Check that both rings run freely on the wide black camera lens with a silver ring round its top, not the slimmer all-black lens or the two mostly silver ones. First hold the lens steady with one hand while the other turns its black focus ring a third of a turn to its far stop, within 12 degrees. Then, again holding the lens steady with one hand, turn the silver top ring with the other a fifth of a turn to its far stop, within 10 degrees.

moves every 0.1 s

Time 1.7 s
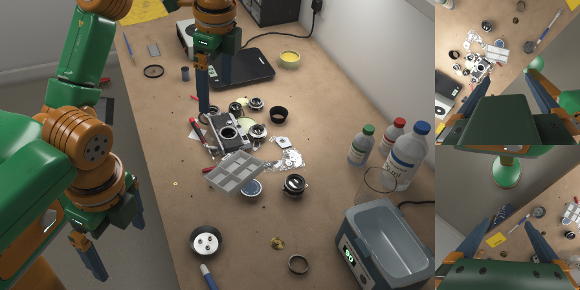C548 R465633318499600500545500589080e433582280 L500619389501600500455501411080e453577404

R498500499 L498500499
L499500501500499500500
L501503507500496499500
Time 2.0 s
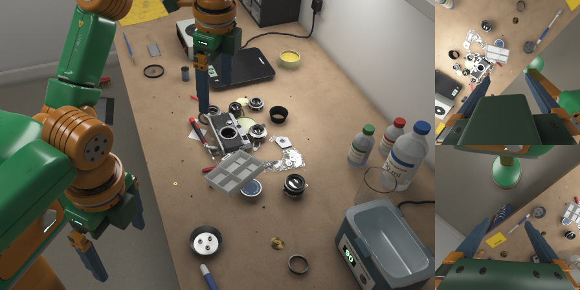C548 R465633317499600500545500589080e432583280 L500619390501600500455500411080e453577404

R499500500 L505508517499492497500
L509514528498487496500e500516519
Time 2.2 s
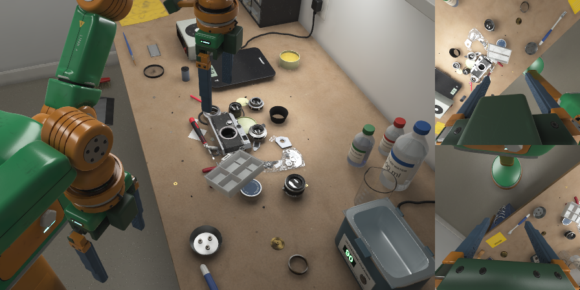C548 R465633317499600500545500589080e433583280 L500620392502600500458501409080e453579406

L512522537497482495500e501524525
L515533541497478495500e502531527
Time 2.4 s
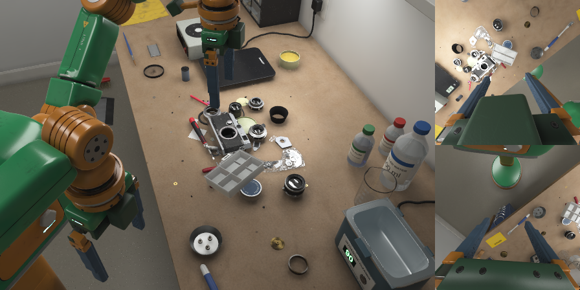C548 R465633317499600500545500589080e433582280 L504625401506600497472499404080e453584411

L517544540498476496500e504538526
L519553534498477497500e508545523
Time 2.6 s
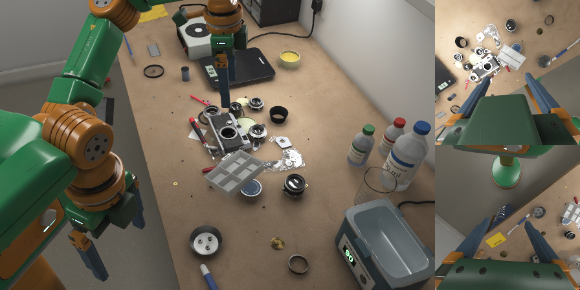C548 R465633318499600500545500589080e433583280 L506631408509600496485497401080e454592417

L522560523499480497500e513548517
L526563510501483497500e518550509
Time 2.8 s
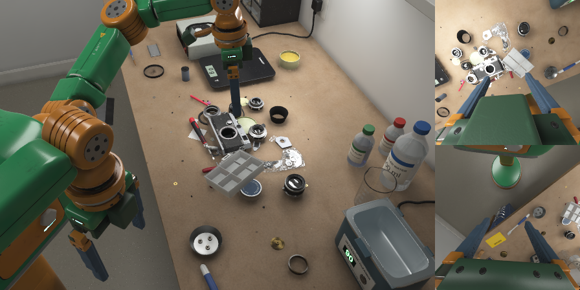C548 R465633318499600500545500589080e433583280 L512647416511599495504494400080e456602421

L531561495502487496500e523549501
L535554480503491495500
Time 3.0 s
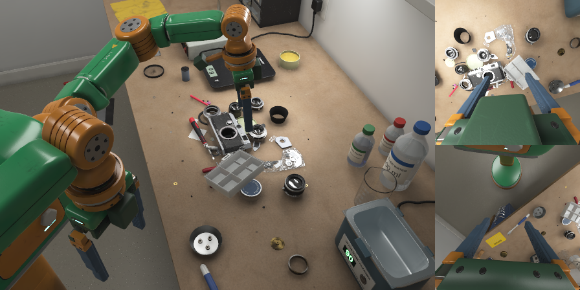C548 R465633318499600500545500589080e432583280 L516657417512599496513494401080e461612421

L538545468504495493500e528540485
L538532460505498491500e526530480
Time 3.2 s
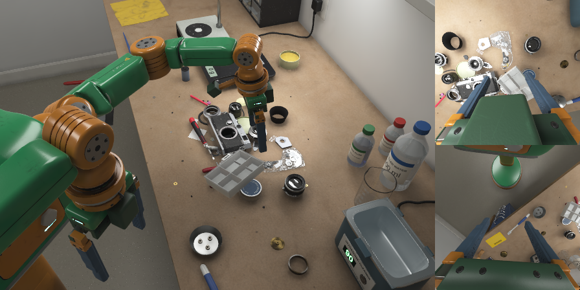C548 R465633318499600500545500589080e432583280 L526671410516599500519497402080e467621418

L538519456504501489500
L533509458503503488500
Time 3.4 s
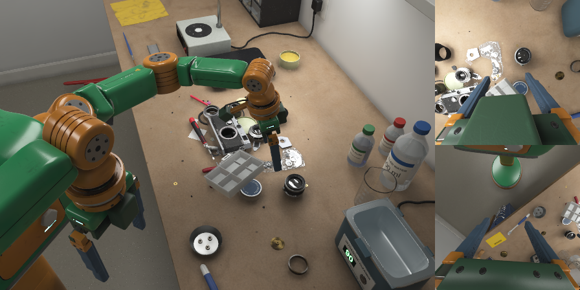C548 R465633317499600500545500589080e432582280 L534676401523597503518499402080e472626413

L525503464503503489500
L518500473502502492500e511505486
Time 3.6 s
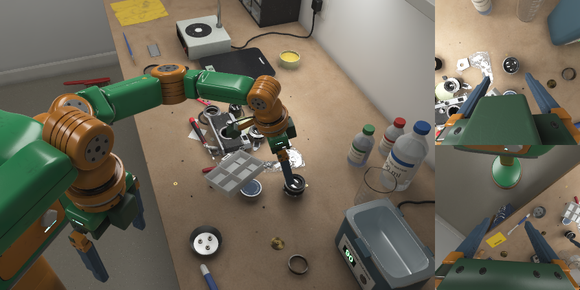C548 R465633317499600500545500589080e432582280 L540677394530595505516500401080e475629409

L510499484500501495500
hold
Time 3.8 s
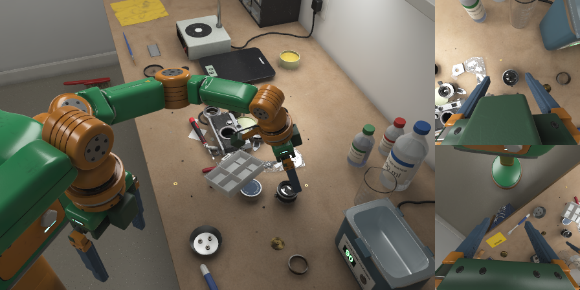C548 R465633317499600500545500589080e432582280 L543677390533594506516500401080e477629407

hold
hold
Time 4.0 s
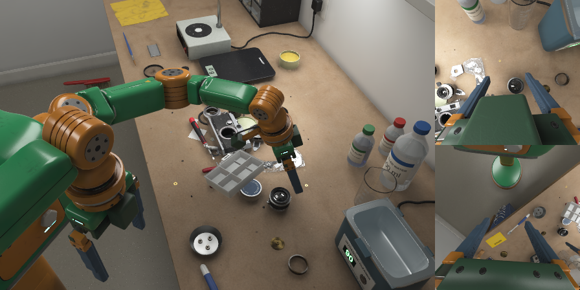C548 R465633318499600500545500589080e432582280 L543677390534594505516500401080e477629407

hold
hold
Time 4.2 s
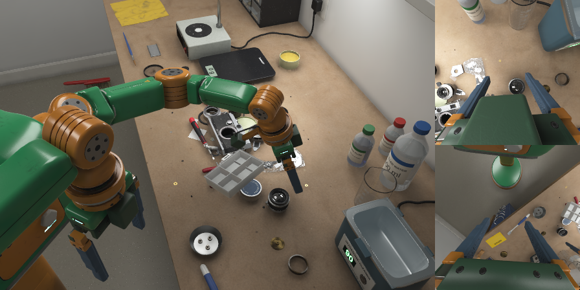C548 R465633318499600500545500589080e432583280 L543677390534594505516500401080e477629407

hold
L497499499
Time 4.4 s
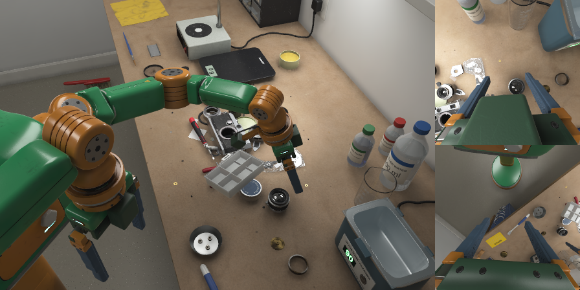C548 R465633317499600500545500589080e432583280 L543677390534594505516500401080e477629407

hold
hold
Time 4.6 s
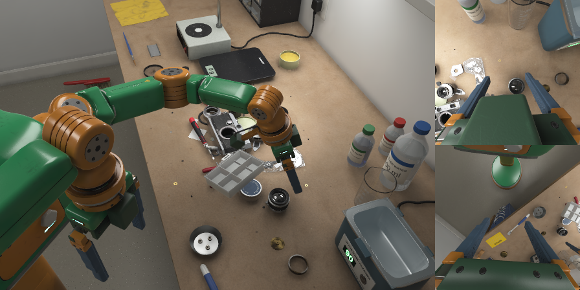C548 R465633318499600500545500589080e432583280 L543677390534594505516500401080e477629407

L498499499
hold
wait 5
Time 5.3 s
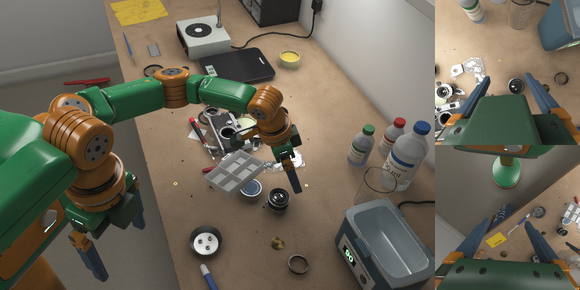C548 R465633318499600500545500589080e432583280 L543677390534594505516500401080e477629407

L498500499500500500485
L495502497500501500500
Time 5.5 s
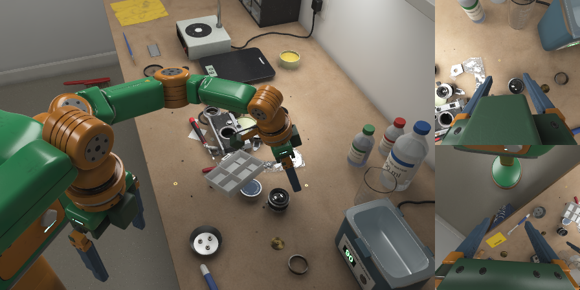C548 R465633318499600500545500589080e432583280 L542677389534594505515500401065e477629407

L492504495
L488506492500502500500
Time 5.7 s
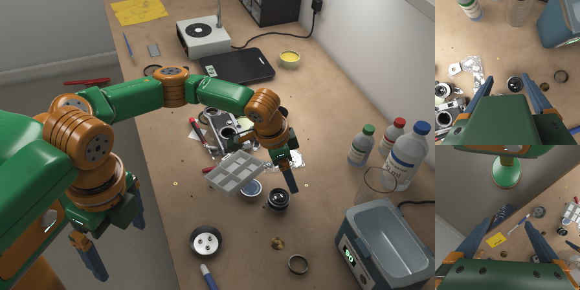C548 R465633318499600500545500589080e432583280 L541678388534594505514500401065e476629408

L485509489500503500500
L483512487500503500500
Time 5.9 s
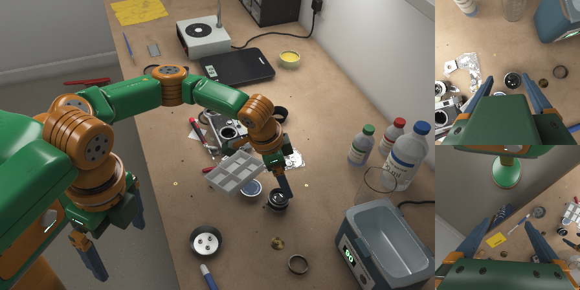C548 R465633318499600500545500589080e432583280 L538681386534594504512500401065e475629409

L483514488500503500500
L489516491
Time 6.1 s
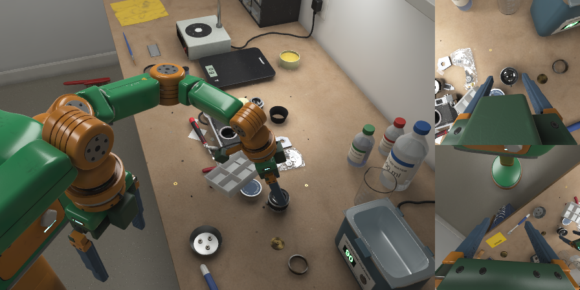C548 R465633317499600500545500589080e432583280 L535684384535594504510500401065e473630411

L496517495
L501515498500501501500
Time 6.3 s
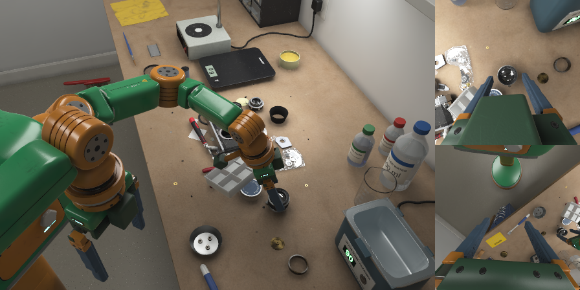C548 R465633318499600500545500589080e433583280 L535688383534594504510501400065e473631411

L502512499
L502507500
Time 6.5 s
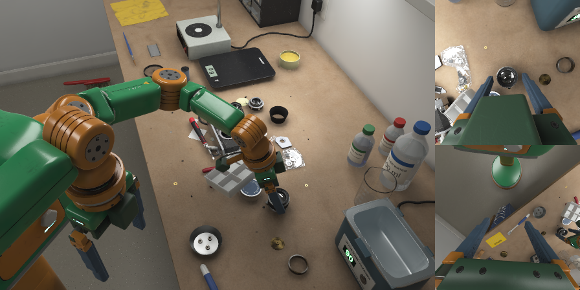C548 R465633318499600500545500589080e433583280 L536690383534594504509501400065e474632410

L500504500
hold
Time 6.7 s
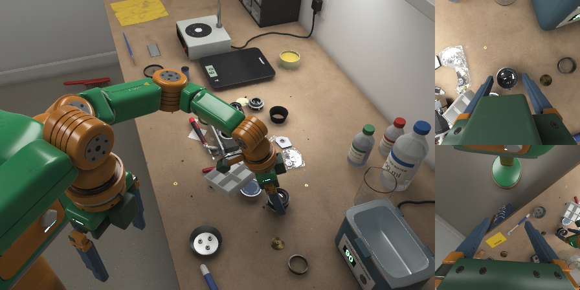C548 R465633318499600500545500589080e432583280 L536691383534594504509501400065e474633409

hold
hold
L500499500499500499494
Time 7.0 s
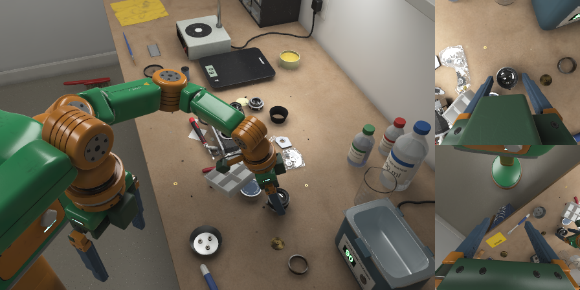C548 R465633318499600500545500589080e432583280 L536691383534594504509501400065e474633409

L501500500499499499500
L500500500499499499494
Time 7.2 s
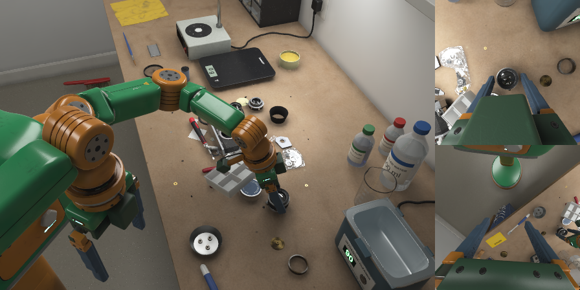C548 R465633318499600500545500589080e432583280 L536691383534594503510500400059e474633410

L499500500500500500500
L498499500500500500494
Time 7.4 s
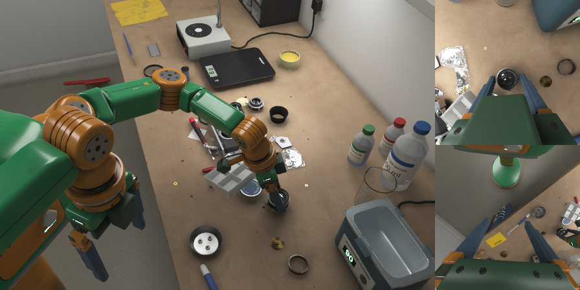C548 R465633318499600500545500589080e432583280 L537691383535594503510499400055e474633410

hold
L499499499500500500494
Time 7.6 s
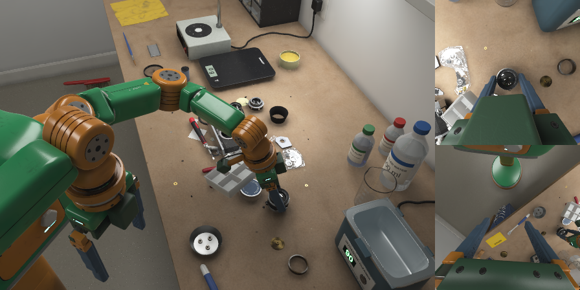C548 R465633318499600500545500589080e432583280 L537691383534594503510499401050e474632410

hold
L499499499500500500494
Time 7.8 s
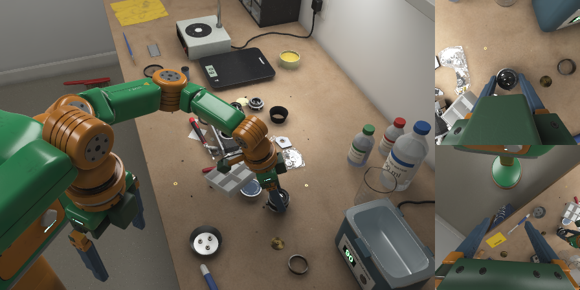C548 R465633318499600500545500589080e432583280 L537691383534594503510499400049e474633409

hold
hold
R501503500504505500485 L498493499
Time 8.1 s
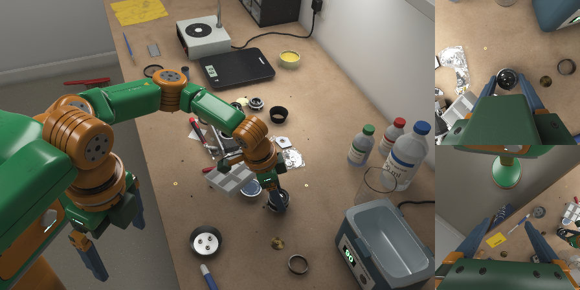C548 R465633318499600500545500589080e432583280 L537691383534594503510499401049e474633409

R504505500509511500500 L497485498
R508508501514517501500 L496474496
